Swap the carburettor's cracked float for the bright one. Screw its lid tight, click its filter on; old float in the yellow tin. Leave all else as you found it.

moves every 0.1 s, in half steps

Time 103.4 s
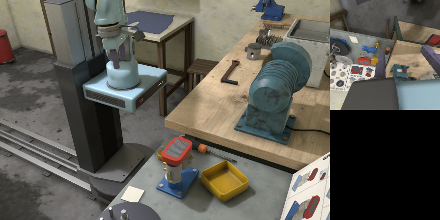C535 R461602456510599491512508599072e448528538

hold
R498500502
R495500503 B503500500
R490500506 B506500500
R486500507 B508500500
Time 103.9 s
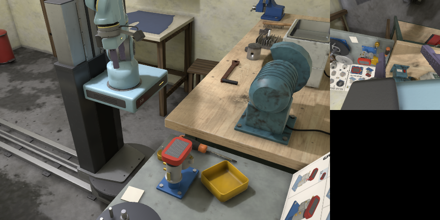C535 R461602456510599491512508599072e449528539

R481500510 B510500500
R479500512 B512500499
R479500512 B513499499
R477500513 B514499500
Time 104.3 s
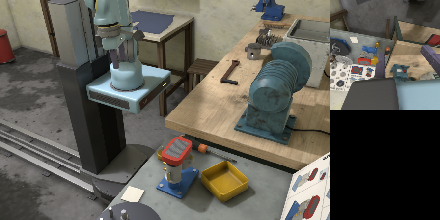C535 R461602456510599491512508599072e452528538

R474500515 B515500500
R476500517 B515500500
R475500513 B514500500
R475500513 B513500500
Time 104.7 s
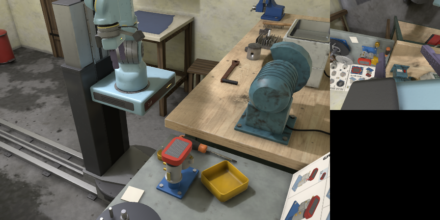C535 R461602456510599491512508599072e457527539

R481500512 B512500499
R483500511 B510500499
R488500508 B507500500
R493500503
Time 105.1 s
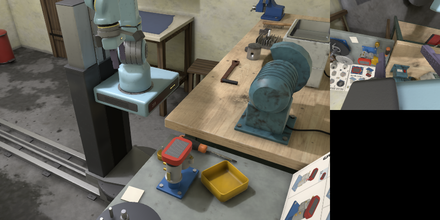C535 R461602456510599491512508599072e461527538

hold
R502500500
R506500501500498500500 B501500498
R508500502 B501500496
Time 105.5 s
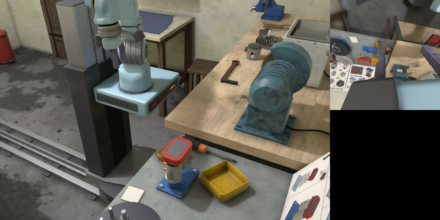C535 R461602456510599491512508599072e461527538

R508500500500498500500 B500500495
R510500502500496500500 B500500493
R512500503 B500500491
R516500502500496500500 B500500490
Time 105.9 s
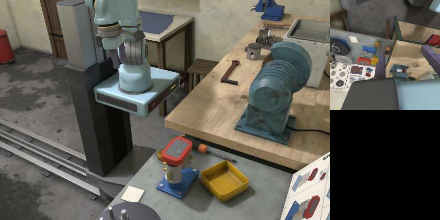C535 R462602456510599491512508599072e461527538

R516500502500496500500 B500500489
R520500502500494500500 B500500487
R522500503500494500500 B500500485
R522500503500494500500 B500500484
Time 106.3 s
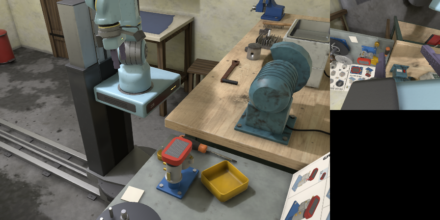C535 R462602456510599491511508599072e460527538

R524500503500494500500 B500500483
R528500504500492500500 B500500482
R528500504500492500500 B500500481
R530500503500492500500 B500500480
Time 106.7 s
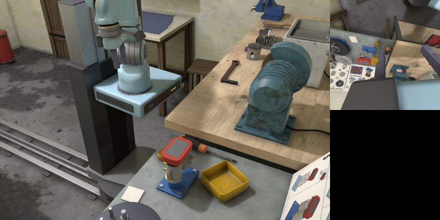C535 R462602456510599491511508599072e460527538

R530500503500492500500 B500500479
R532500505500490500500 B500500477
R532500505500490500500 B500500477
R534500504500490500500 B500500477
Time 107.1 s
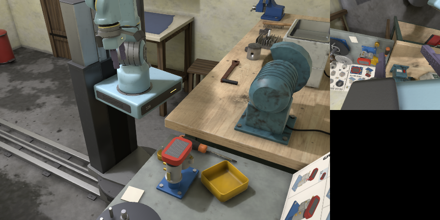C535 R462602456509599491511508599072e460526538

R536500504500490500500 B500500477
R534500506500492500500 B500500476
R534500506500492500500 B500500476
R536500506500490500500 B500500475
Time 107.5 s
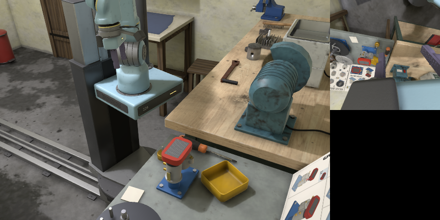C535 R462602456509599491512508599072e459526538

R536500504500490498500 B500500476
R534500504500490498500 B500500476
R532500505500490500500 B500500477
R534500506500490500500 B500500477
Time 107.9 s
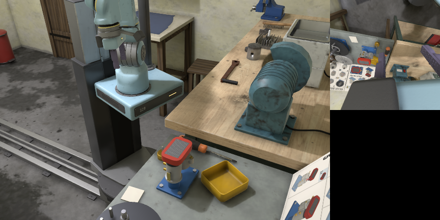C535 R462602456510599491511508599072e458526538

R534500506500490500500 B500500477
R530500503500492500500 B500500478
R530498505500492500500 B500500479
R530498505500492500500 B500500480
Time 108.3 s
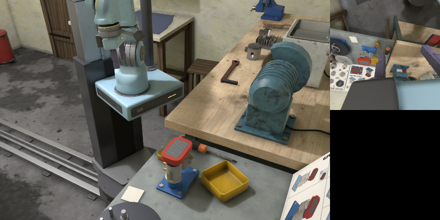C535 R462602456510599491511508599072e458526538

R528500504500492500500 B500500481
R526500502500492500500 B500500482
R524500503500494500500 B500500483
R522500503500494500500 B500500484
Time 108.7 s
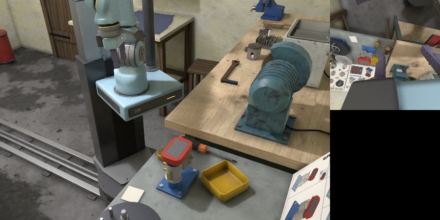C535 R462602456510599491511508599072e457526538

R520500502500494500500 B500500486
R520500502500494500500 B500500487
R518500502500496500500 B500500488
R514500501500496500500 B500500490
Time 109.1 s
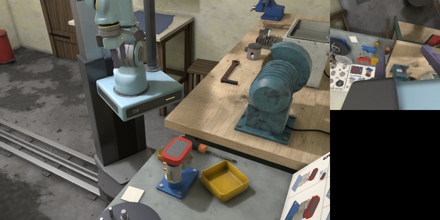C535 R462602456509599491511508599072e457526538

R510502500 B500500492
R510500502500498500500 B500500493
R508500502500498500500 B500500495
R504500501 B500500497
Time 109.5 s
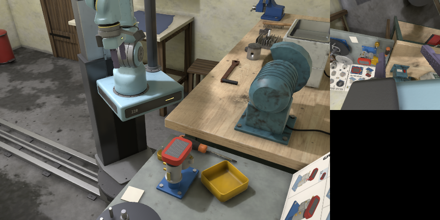C535 R462602456509599491512508599072e457526538

hold
hold
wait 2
R500502500e498492498
Re499484494
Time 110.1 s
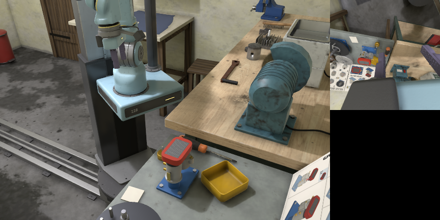C535 R462602456509599491512508599072e457526538

Re498478491
Re496474489
Re497468487
Re495464485
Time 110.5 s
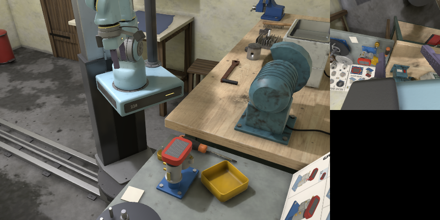C535 R462602456509599491512508599072e456520536

Re496462483
Re496462481
Re496464481
Re494466480
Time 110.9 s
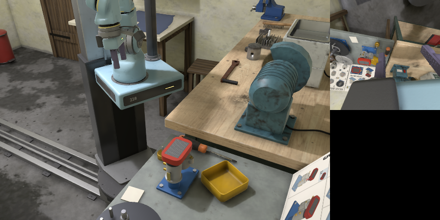C535 R462602456509599491512508599072e455512532

Re494468480
Re496472483
Re497480487
R500498500e498486491
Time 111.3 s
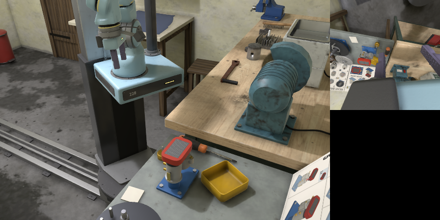C535 R462602456509599491512508599072e454505528

Re499492496
hold
hold
R517504488496492501500
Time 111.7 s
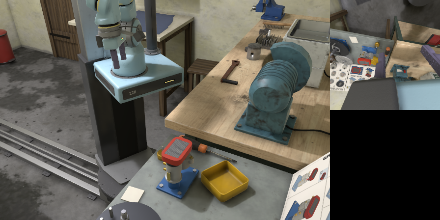C535 R462602456509599490511509599072e454504527

R537510472491482502500
R563518451485470505500
R583522435478458505500
R595526427476452507500
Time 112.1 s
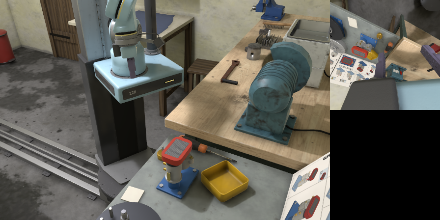C535 R477606445510598480485521597072e455506519

R596526428477452509500
R596526428483452511500
R596526428487454511500
R594528429491454512500
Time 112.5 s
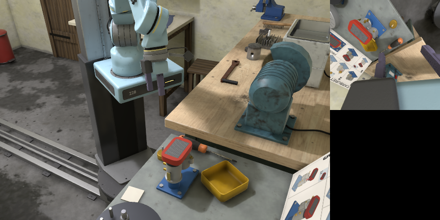C535 R498612429510596473451529582072e462513502

R596528430495452513500
R596528430501452515500e536558412
R591528435505454513500
R578524444504460509500
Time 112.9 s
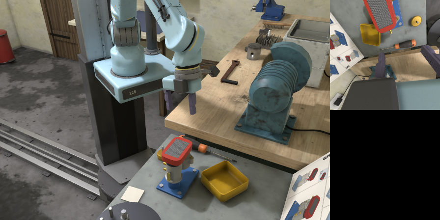C535 R518618414510597478422521559072e470525484

R566520455505466507500
R544512469503476505500
R525508481502488502500
R512504492
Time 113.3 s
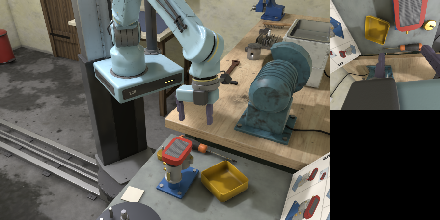C535 R527621408510598482413517547072e476535475

hold
hold
hold
R490504490503498503500
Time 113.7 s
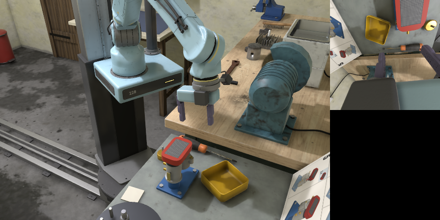C535 R527621408509598482413517547072e476535474

R475510474507498504500
R455520455515500507500
R441526444520502511500
R442540442520502511500
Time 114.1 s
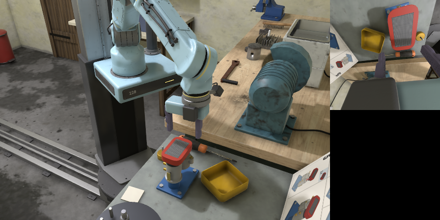C535 R516626398503600494413506549072e475543467

R451552452517500508500
R475558476509500504500
R490556491
R496542501e493520486
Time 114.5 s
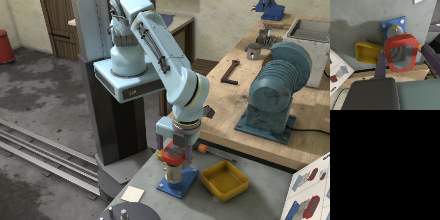C535 R511638393500600500413500549072e475555459

R495524503
R495510503500500500500
hold
hold
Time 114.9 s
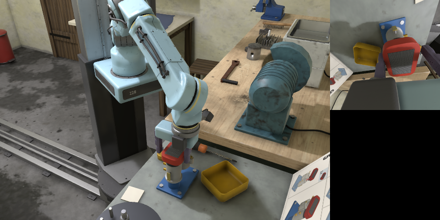C535 R511640393500600500413500549072e474557458

R500500500500500500460
R500500500500500500460
R500500500500500500460
R500500500500500500460
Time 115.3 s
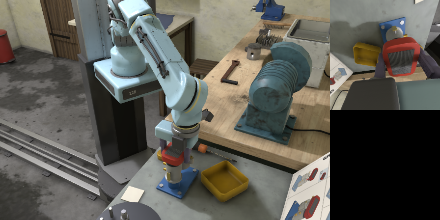C535 R511640393500600500413500549058e474557458

R500500500500500500490
R500500500500500500490
R500500500500500500490
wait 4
R500494500
R500490500
R500484500
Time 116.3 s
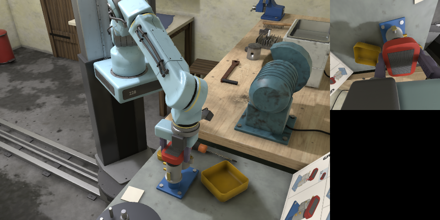C535 R511639393500600500413500549057e474556458

R500484500
R500480500
R500478500
R500480500
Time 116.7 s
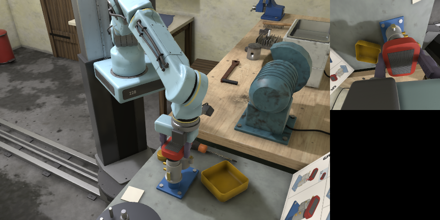C535 R511634393500600500413500549057e474554459

R500484500
R500490500
hold
hold
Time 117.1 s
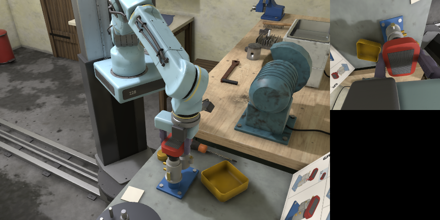C535 R511632393500600500413500549057e474553460

hold
R488502483
R474502461
R457508437
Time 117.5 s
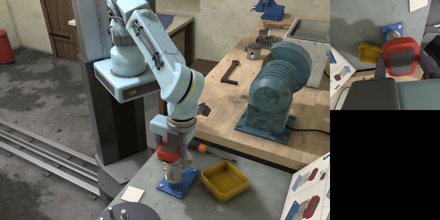C535 R507632387500600500413500549057e473556458

R446516422
R445546424498500500500
R455578434494500499500
R473598457494500499500
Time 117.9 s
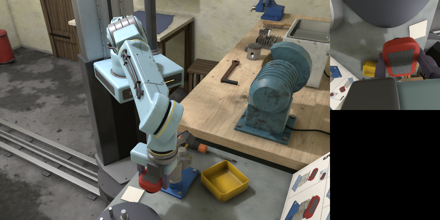C535 R497642373501600499413501548057e472576450

R486604480
R495590495
R500570500500500500500
R498564500504498499500
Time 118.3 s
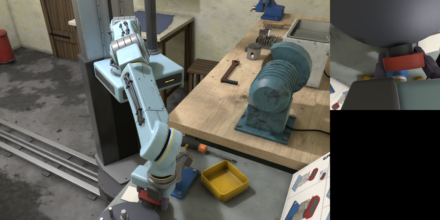C535 R496659371499600498413500549057e473587447

R496546499
R496542499503498497500
hold
hold
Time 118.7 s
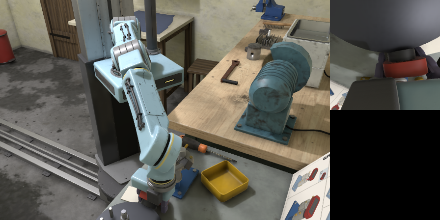C535 R496661371499600500413500549058e474592447

hold
R497510497
R497484497
R497438497
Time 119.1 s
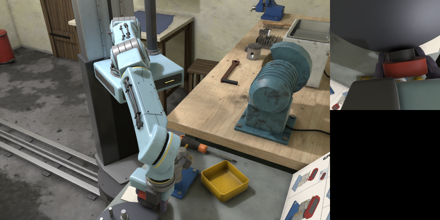C535 R495658370500600500413500549057e473590447

R502394502
R506378508
R509388514e494432517
R515416532501500496500e483416523
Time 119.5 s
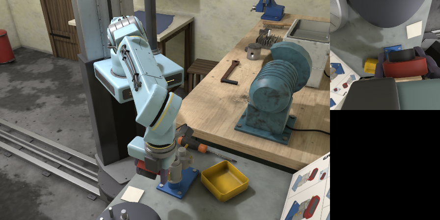C535 R497634373501600500412501548057e472576450

R521448550501500494500e479408530
R530468564502500492500
R538480578500500490500
R545488592503500488500
